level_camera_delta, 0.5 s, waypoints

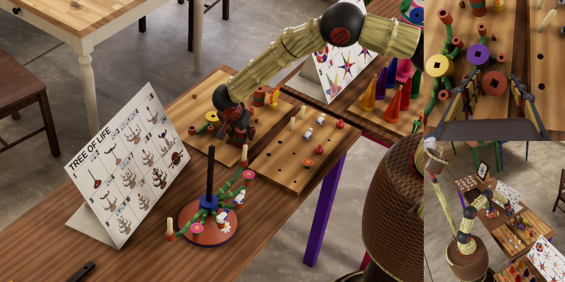R 149 1325 1440, 24 87 43, 88 0 -48, 56. Base. Camera 1387, 3 69 72, 100 -4 0

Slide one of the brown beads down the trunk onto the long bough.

R500502500500500500478 B500500500
